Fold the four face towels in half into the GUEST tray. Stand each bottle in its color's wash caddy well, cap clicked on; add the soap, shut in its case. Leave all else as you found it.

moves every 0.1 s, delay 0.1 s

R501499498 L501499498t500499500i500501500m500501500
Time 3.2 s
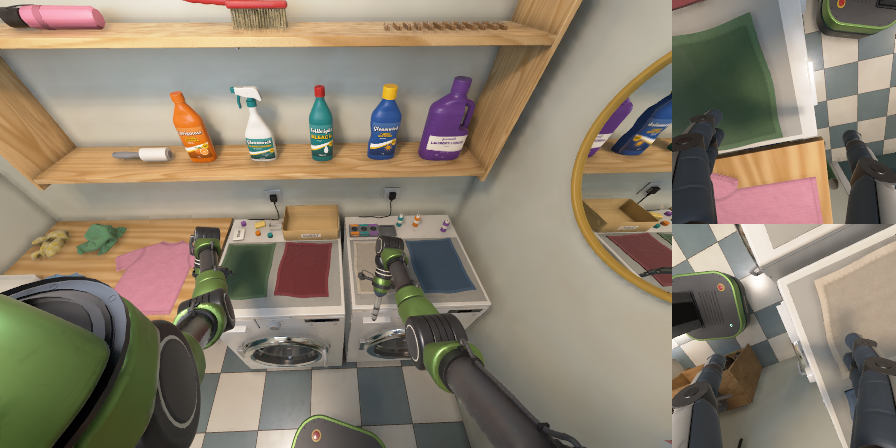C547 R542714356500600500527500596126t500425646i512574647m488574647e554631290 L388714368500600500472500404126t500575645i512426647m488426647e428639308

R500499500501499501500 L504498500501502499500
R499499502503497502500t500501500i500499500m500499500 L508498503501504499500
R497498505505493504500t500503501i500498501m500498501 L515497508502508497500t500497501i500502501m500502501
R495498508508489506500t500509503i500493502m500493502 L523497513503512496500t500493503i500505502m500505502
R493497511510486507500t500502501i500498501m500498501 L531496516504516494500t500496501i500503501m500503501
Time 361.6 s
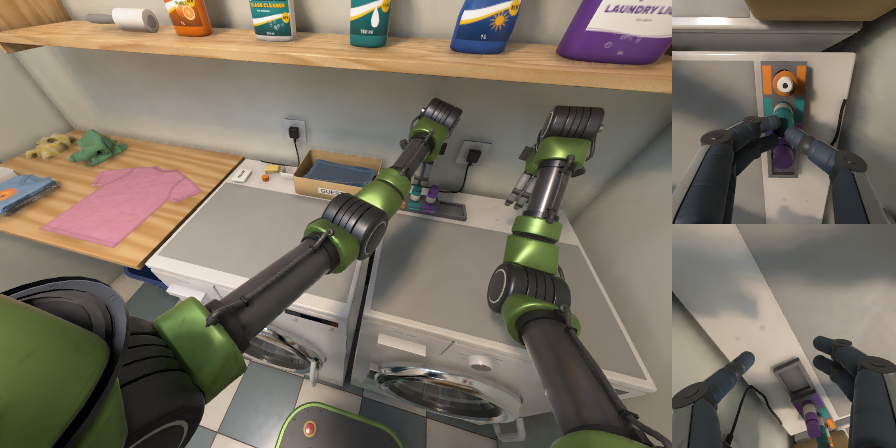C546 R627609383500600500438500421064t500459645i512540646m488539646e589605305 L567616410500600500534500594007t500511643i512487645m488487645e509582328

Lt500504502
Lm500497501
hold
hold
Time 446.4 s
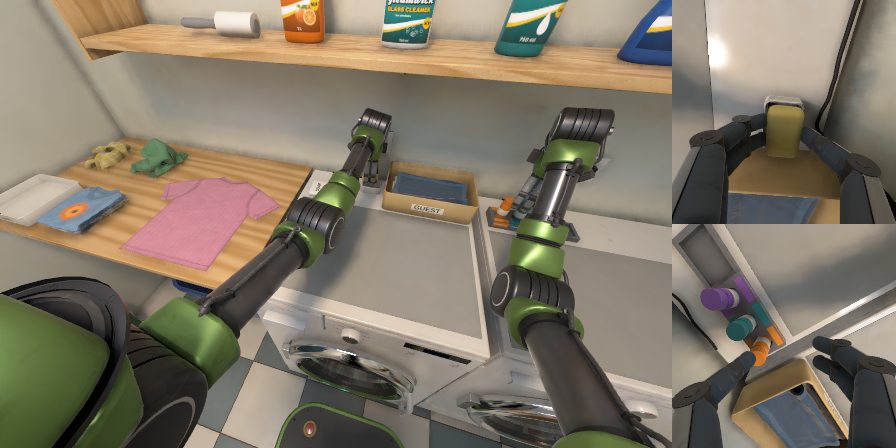C547 R630609380500600499435500424062t500460645i512539646m488539646e591606304 L532629432501600503522497598032t500525645i512476646m488476647e490592337

L503504496
L501504497
L500503498
L499502498
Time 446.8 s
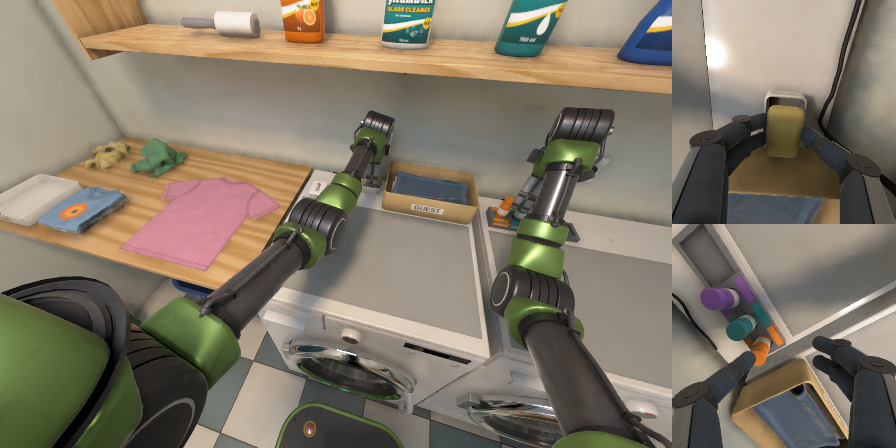C547 R630609380500600499435500424062t500460645i512539646m488539646e591606304 L533631432501600503522497598032t500525645i512476646m488476647e491592336

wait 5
L498499499
hold
hold
L499499499
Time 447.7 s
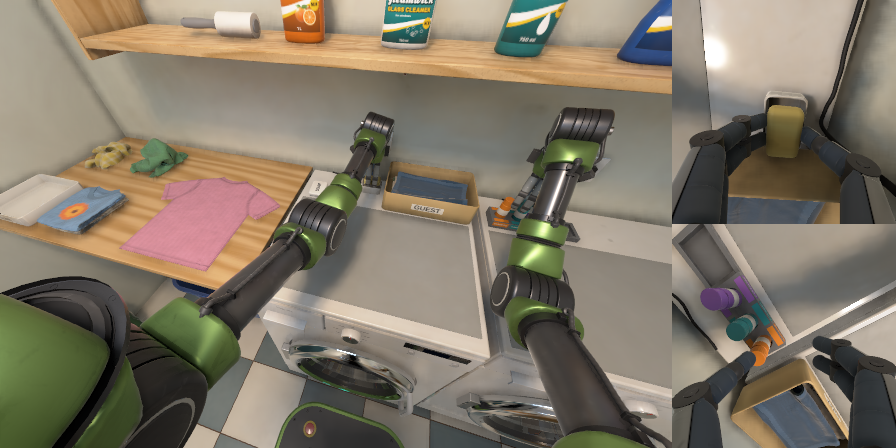C547 R630609380500600499435500424062t500460645i512539646m488539646e591606304 L533631432501600503522497598032t500525645i512476646m488476647e490592336

hold
hold
hold
L498500498
hold
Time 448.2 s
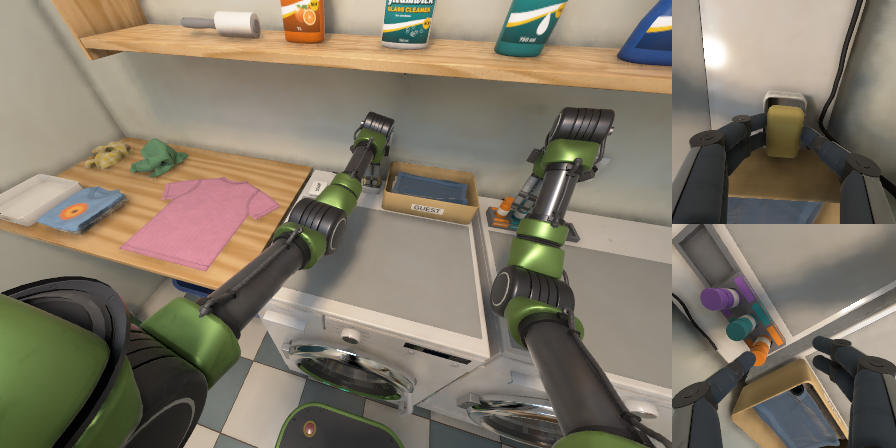C547 R630609380500600499435500424062t500460645i512539646m488539646e591606304 L533631432501600503522497598032t500525645i512476646m488476647e491592336

L498502499
L499502499
L499502499
L499501498
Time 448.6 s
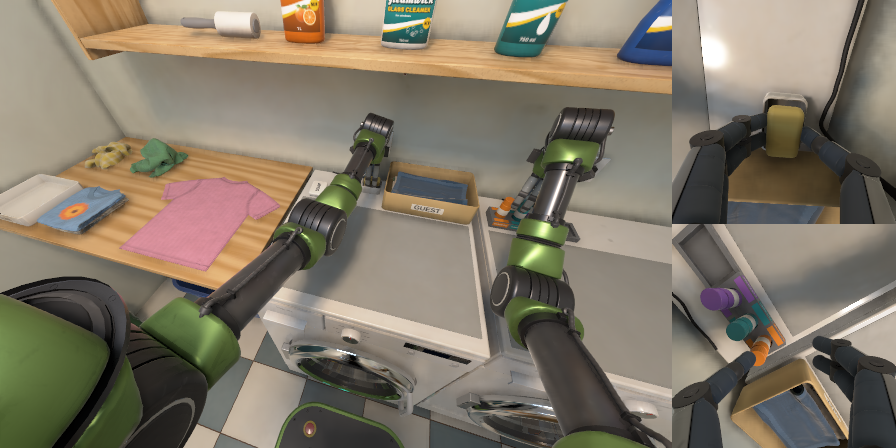C547 R630609380500600499435500424062t500460645i512539646m488539646e591606304 L533632432501600503522497598032t500525645i512476646m488476647e490592336

hold
Lt500490497i500509497m500510497
Lt500497499i500503499m500503499
Lt500501500i500499500m500499500
L499500499t500502500i500497500m500497500
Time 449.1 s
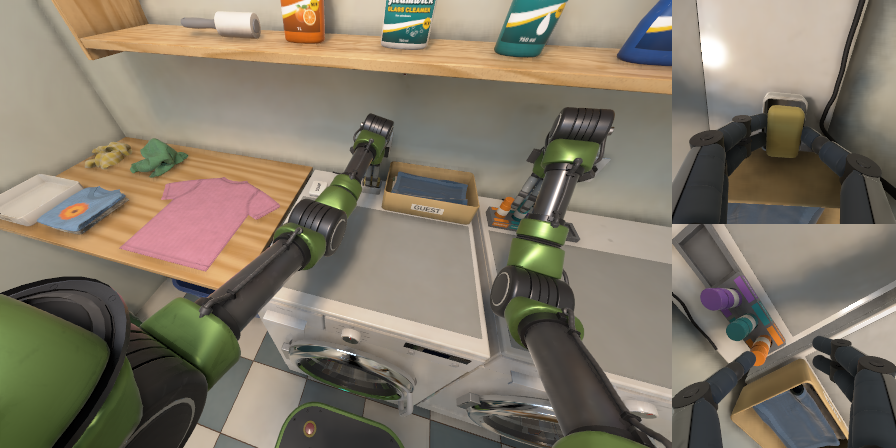C547 R630609380500600499435500424062t500460645i512539646m488539646e591606304 L533632432501600503522497598032t500525645i512476646m488476646e490593336

Lt500503500i500496500m500496500
Lt500503500i500495500m500495500
Lt500505500i500493500m500493500
hold
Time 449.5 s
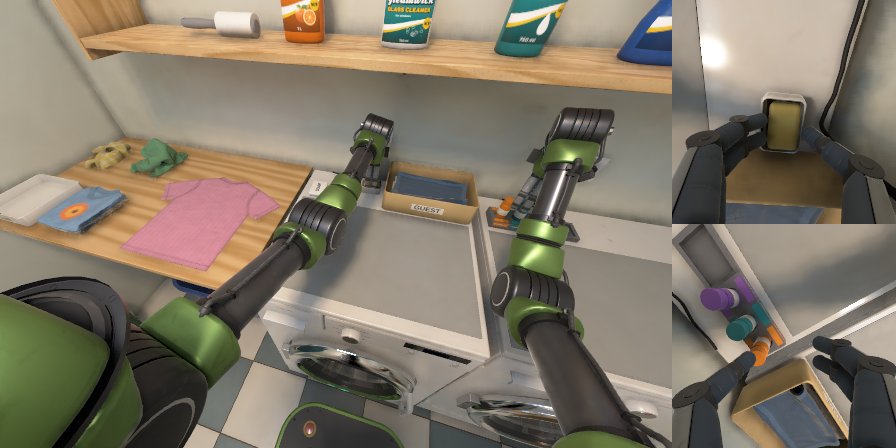C547 R630609380500600499435500424062t500460645i512539646m488539646e591606304 L533632432501600503522497598040t500529645i512472646m488472646e491592336

Li500494501m500494501
hold
hold
hold
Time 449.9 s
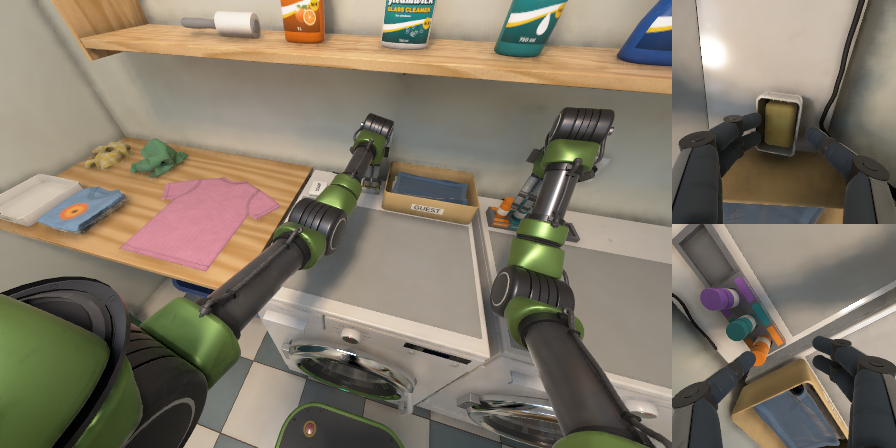C547 R630609380500600499435500424062t500460645i512539646m488539646e591606304 L533632432501600503522497598048t500532645i512467647m488467647e490592336

hold
Li500501500
Lm500501500
hold
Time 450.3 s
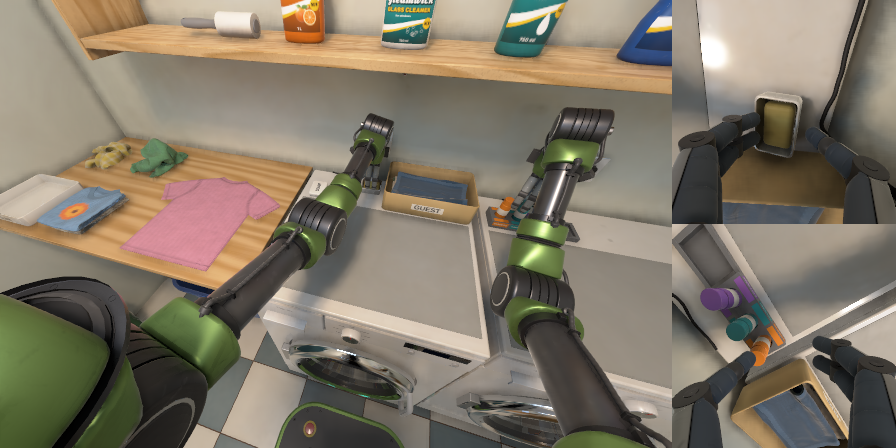C547 R630609380500600499435500424062t500460645i512539646m488539646e591606304 L533632432501600503522497598049t500532645i512466647m488466647e491592336

hold
Li500501500m500501500
Li500502500m500501500
Lm500501500
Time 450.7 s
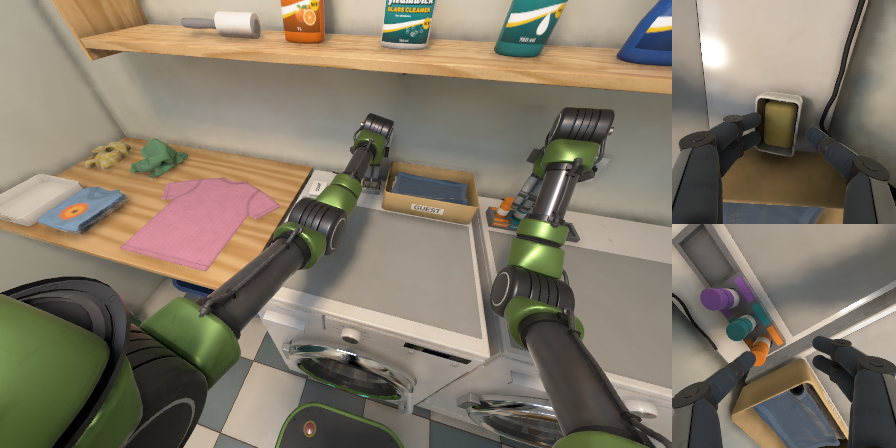C547 R630609380500600499435500424062t500460645i512539646m488539646e591606304 L533632432501600503522497598048t500532645i512467647m488467647e491592336

Lm500501500
hold
Li500499500m500499500
L499499499t500501500
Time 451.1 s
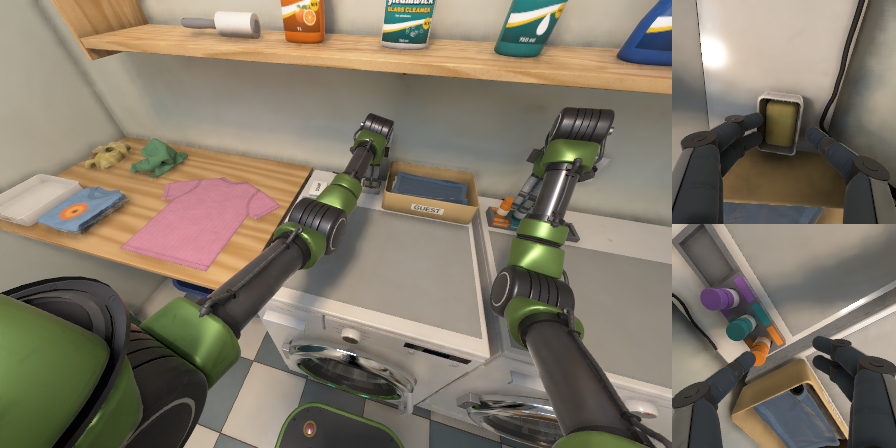C547 R630609380500600499435500424062t500460645i512539646m488539646e591606304 L533632432501600503522497598046t500532645i512469647m488469646e491592336

L499498499i500498500m500498500
L499496499t500502500i500497500m500497500
L498494499m500498500
L498492498t500503500i500497500m500497500
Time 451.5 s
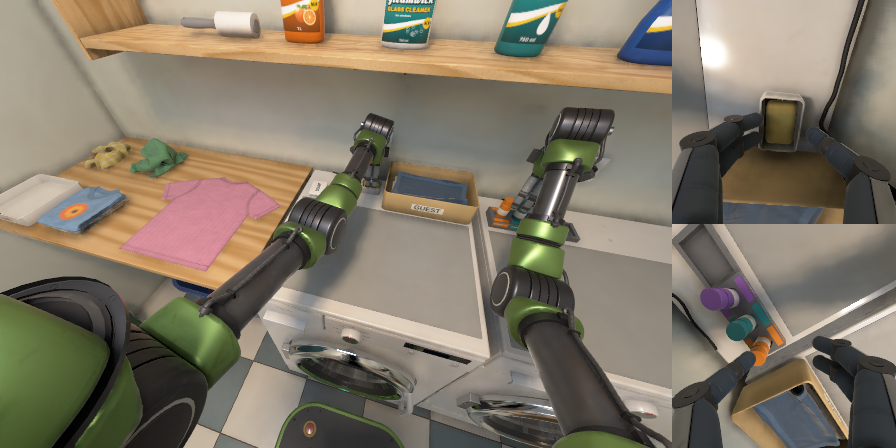C547 R630610380500600499435500424062t500460645i512539646m488539646e591606304 L533632432501600503522497598049t500533645i512468646m488467646e491592336

L497491497m500498500
L496490496t500503500i500497500m500497500
L495490495m500498500
L495490495m500498500
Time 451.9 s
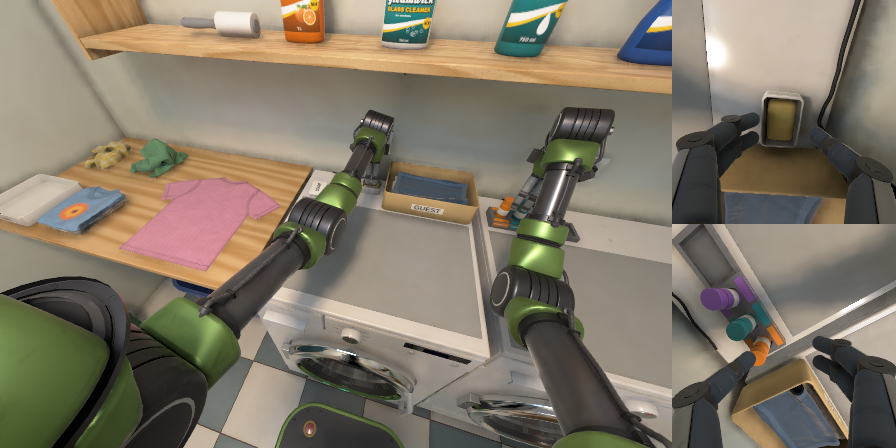C547 R630609380500600499435500424062t500460645i512539646m488539646e591606304 L532630432501600503522497598054t500536645i512465646m488465646e490592336

L496491496
L497493497
hold
hold
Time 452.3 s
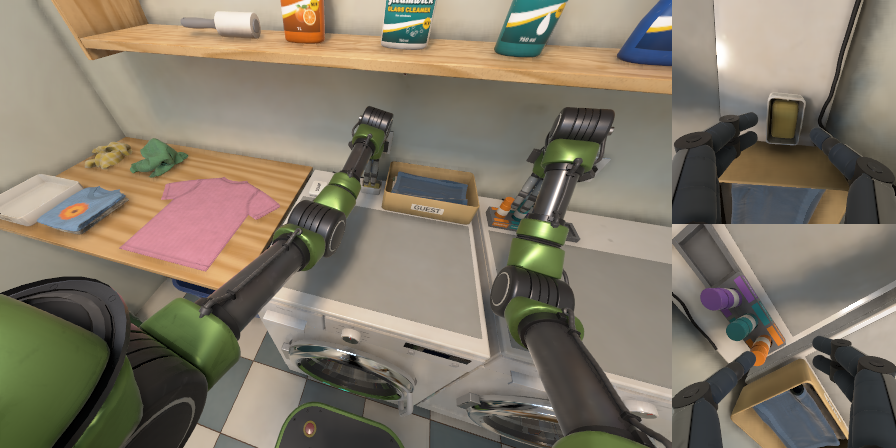C547 R630609380500600499435500424062t500460645i512539646m488539646e591606304 L531627431501600503522497598056t500537645i512464646m488463646e490593336

hold
L497499498500499500500
L496498498500498500500t500501500i500499500m500499500
L494498498500496500500
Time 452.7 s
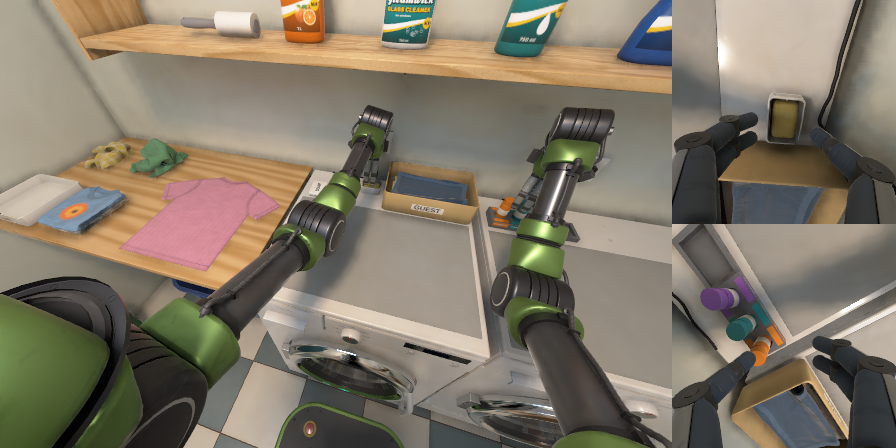C547 R630609380500600499435500424062t500460645i512539646m488539646e591606304 L531626431501600503521497598057t500537645i512464646m488463646e490593336

L493498498500494499500t500502500i500498500
L491498498500492499500i500499500
L490497498500491499500i500498500m500499500
L488497497500489500500i500499500
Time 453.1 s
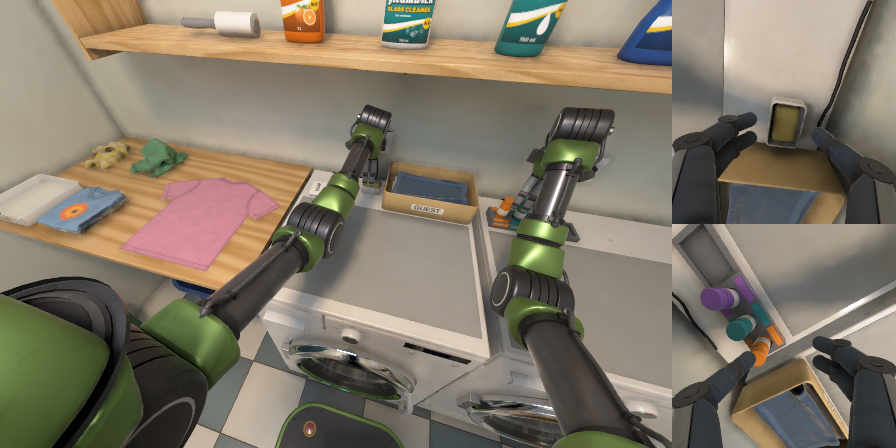C547 R630609380500600499435500424062t500460645i512539646m488539646e591606304 L529626430501600503514497599059t500539645i512462646m488463646e489595336

L486498497499488500500t500501500m500498500
L485498497499487499500i500499500
L484498498499487499500t500502500i500498500
L484498498500487499500
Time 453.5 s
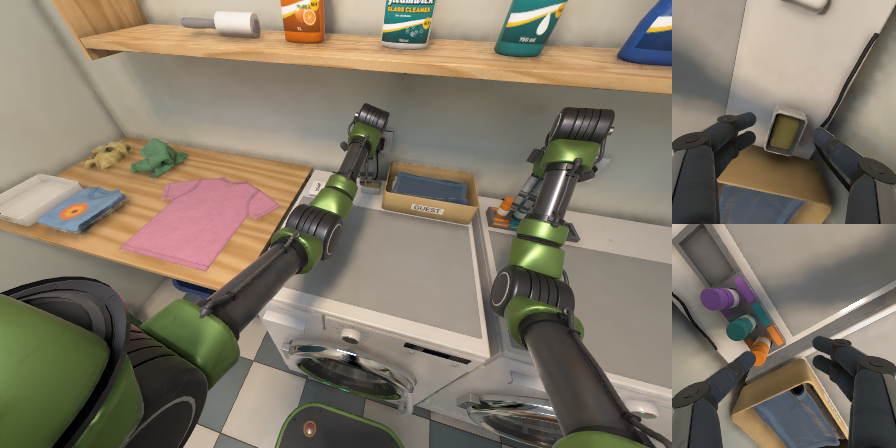C547 R630609380500600499435500424062t500460645i512539646m488539646e591606304 L524625430502600502498498600061t500540645i512461646m488461646e488597336

L483498498500487500500m500499500
L483498498500486499500
L482498498500486499500t500501500i500499500m500498500
L482499498500485499500
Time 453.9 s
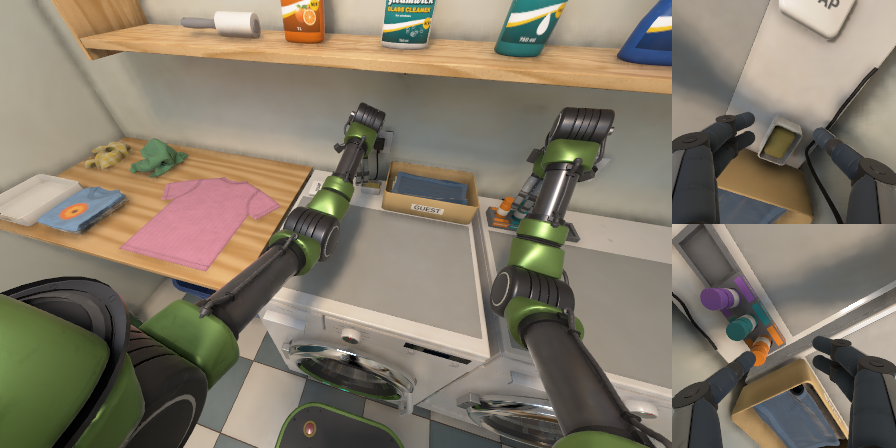C547 R630609380500600499435500424062t500460645i512539646m488539646e591606304 L518625430502600503481498598063t500541645i512460646m488460646e487598336

L481499498500484499500i500499500
L480500499500482499500
L479499500500481499500t500502500i500499500m500499500
L477500500500480499500
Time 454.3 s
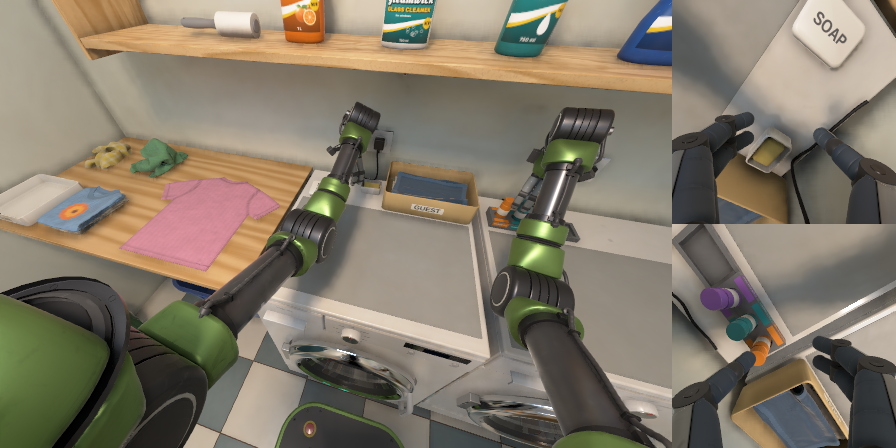C547 R630609380500600499435500424062t500460645i512539646m488539646e591606304 L513625429503600503464498593065t500541645i512460646m488459646e485599336

L476500500500480499500i500498500m500499500
L474501500500480499500
L474501500500480499500m500498500
L474501500500480499500
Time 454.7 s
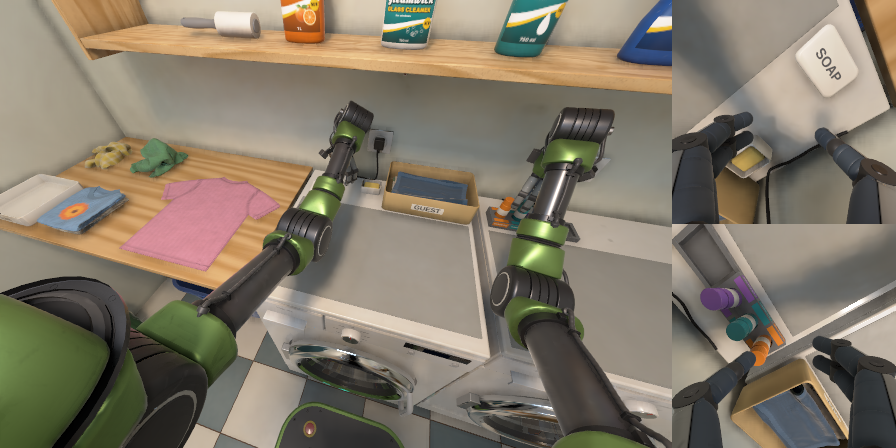C547 R630609380500600499435500424062t500460645i512539646m488539646e591606304 L504625430504600504443499582067t500543645i512458646m488459646e483599337

L474501500500480499500t500501500i500499500
L475502500500480499500
L477502500500480499500i500499500
L478502500500480499500
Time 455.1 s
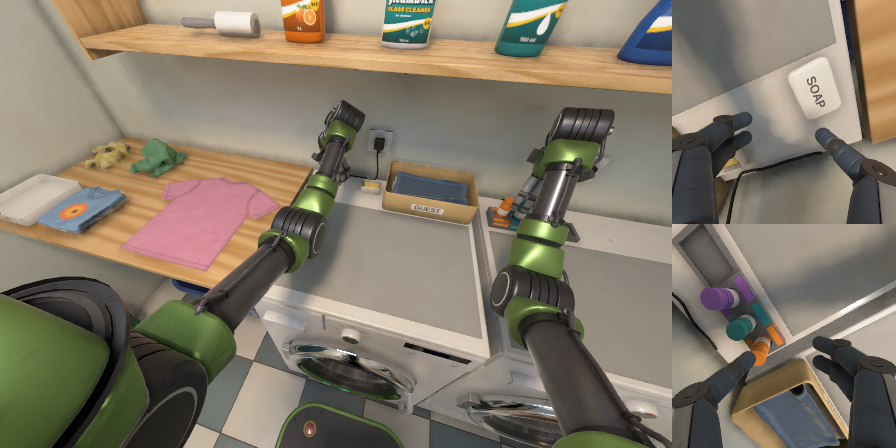C547 R630609380500600499435500424062t500460645i512539646m488539646e591606304 L496626430504600505425500566069t500544645i512458646m488457646e480599338

L480502500500480499500
L482503500500480499500
L484503500500480499500t500501500i500499500m500499500
L486503500500483499500
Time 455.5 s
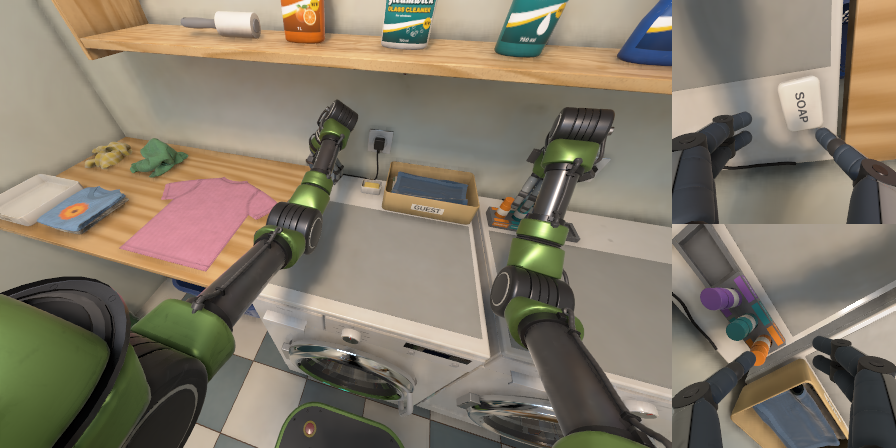C547 R630609380500600499435500424062t500460645i512539646m488539646e591606304 L489627431504600506411501546069t500544645i512457646m488457646e478597340

L489503499500487499500
L491505499500490499500
L492505499500492499500
L493505499500492500500
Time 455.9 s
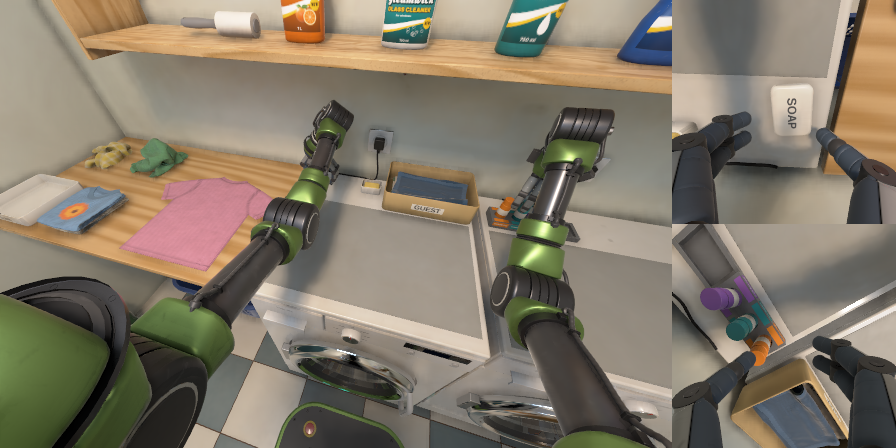C547 R630609380500600499435500424062t500460645i512539646m488539646e591606304 L486629431504600507405502531071t500544645i512457646m488457646e476595341

L494505499500493500500
L495504499500494500500
L496504499500496500500
L498503498500497500500
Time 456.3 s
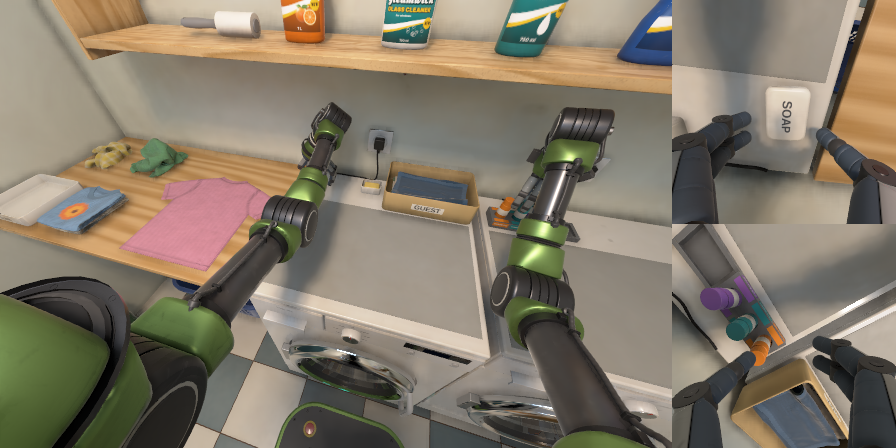C547 R630609380500600499435500424062t500460645i512539646m488539646e591606304 L484631431504600507403502524071t500544645i512457646m488457646e475594341

L498502498500497500500
L499501498
hold
hold
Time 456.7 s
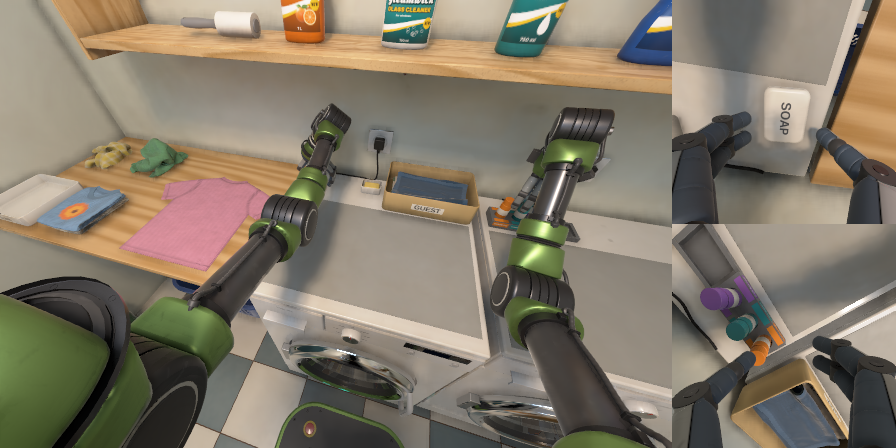C547 R630609380500600499435500424062t500460645i512539646m488539646e591606304 L484632431504600507402502521071t500544645i512457646m488457646e475593342

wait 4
L500499498
hold
hold
L499500498
L499502498t500500501
L499505499
L499507499
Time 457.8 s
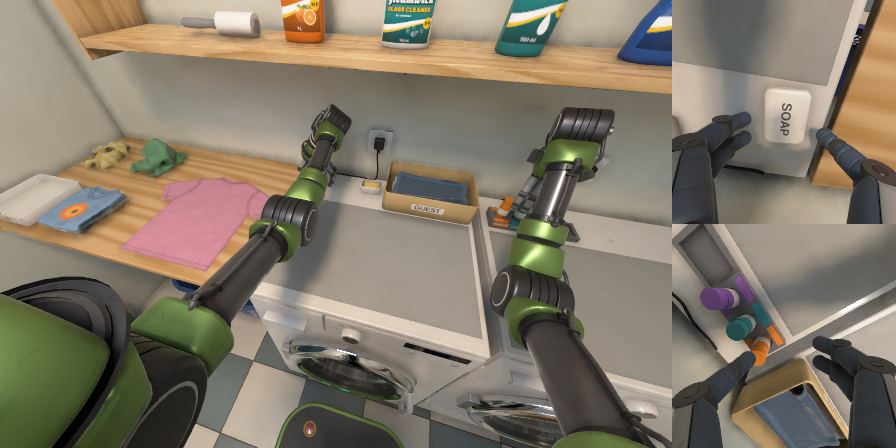C547 R630609380500600499435500424062t500460645i512539646m488539646e591606304 L484633431504600507402502520071t500545645i512457646m488457646e475594342

L499508499500499500500
L499508498
L499508498
L499508498499499500500
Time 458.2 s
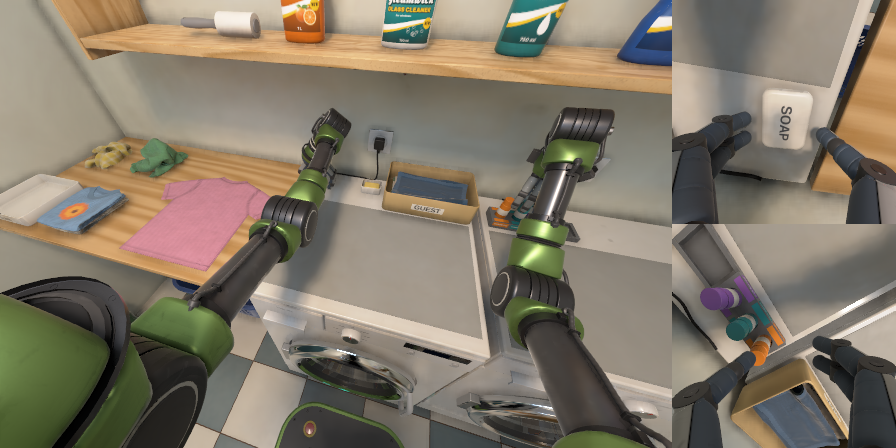C547 R630609380500600499435500424062t500460645i512539646m488539646e591606304 L484636431504600507402502520071t500544646i512457646m488457646e475594341

L499508498
L499508499i500501501m500501501
L499507498t500499500
L499505498i500501500m500501500
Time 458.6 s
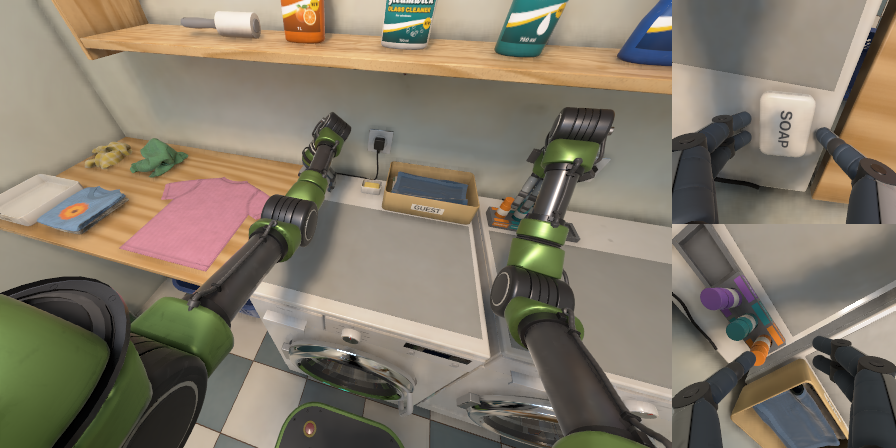C547 R630609380500600499435500424062t500460645i512539646m488539646e591606304 L484639431503600506402502519070t500544646i512457647m488457647e475593342

L499502498
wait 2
L499500498t500497500i500503500m500503500
L499501498
Lt500492499i500506500m500506500
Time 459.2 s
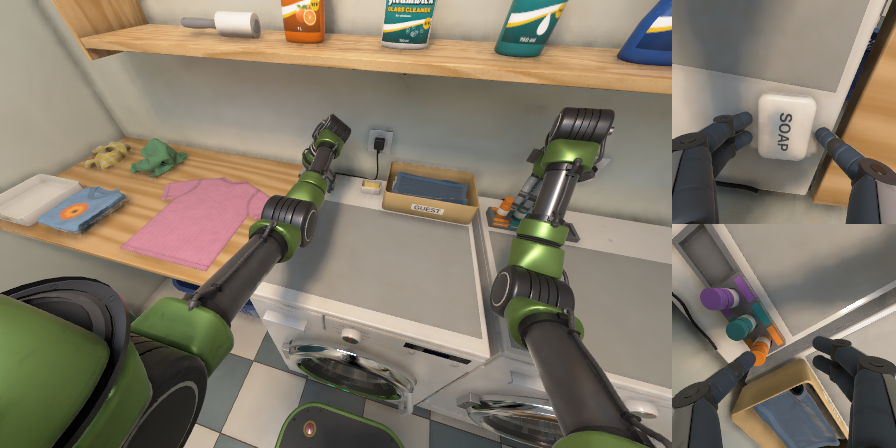C547 R630609380500600499435500424062t500460645i512539646m488539646e591606304 L484640431503600506402502519068t500543646i512459646m488459646e475594342

Lt500487498i500510499m500510499
Lt500485498i500511499m500511499
Lt500486498i500511499m500511499
Lt500487498i500511499m500511499
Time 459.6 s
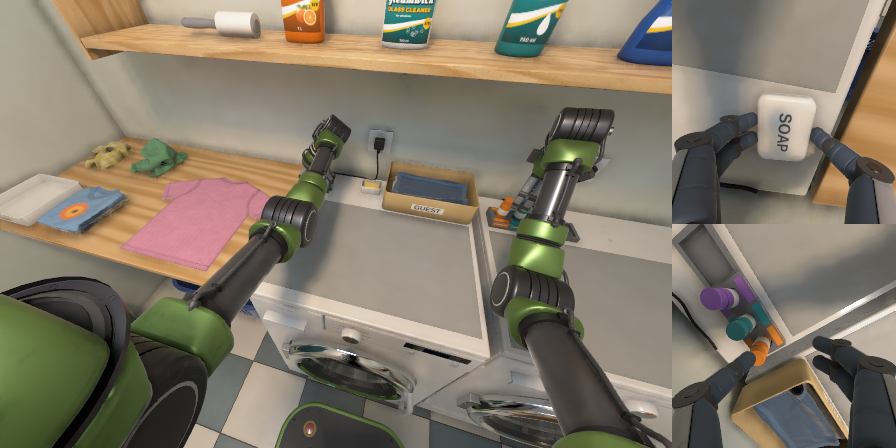C547 R630609380500600499435500424062t500460645i512539646m488539646e591606304 L484640431503600506402502519053t500536645i512465646m488465646e475594342

Lt500487498
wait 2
L499499499
L499498499
L499497499
L499495498
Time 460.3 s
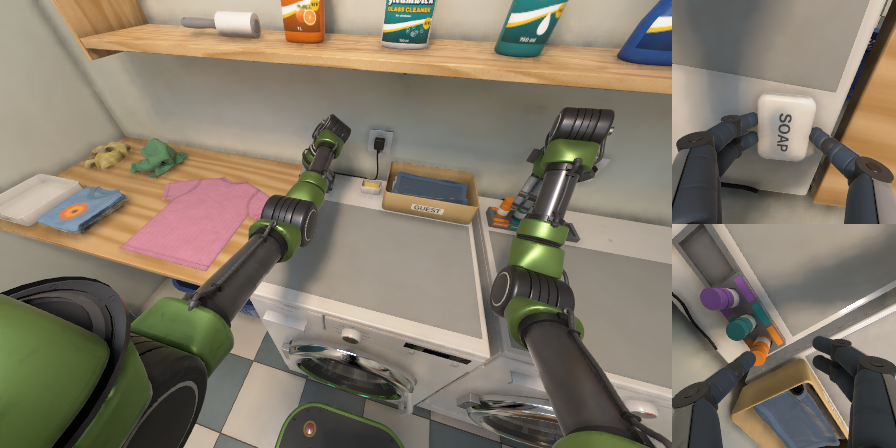C547 R630609380500600499435500424062t500460645i512539646m488539646e591606304 L484640431503600506402502519053t500535645i512465647m488465647e475594342

L499493498500501500500
L500492497
L500491498500502500500
L500490498
